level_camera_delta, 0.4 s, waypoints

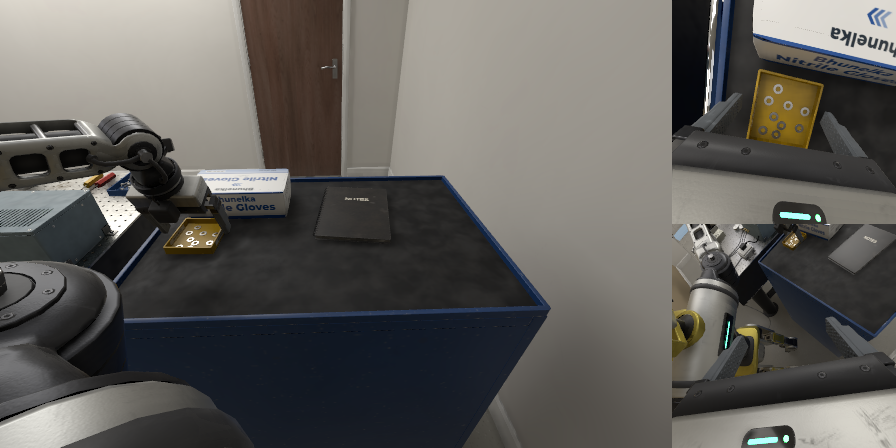R 212 42 73, -68 66 33, 54 14 83, 110. L -276 324 461, 0 93 37, 100 0 0, 110. Camera 1313, 0 57 82, 100 0 0

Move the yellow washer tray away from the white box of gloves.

R500500500 L500510500500500500500
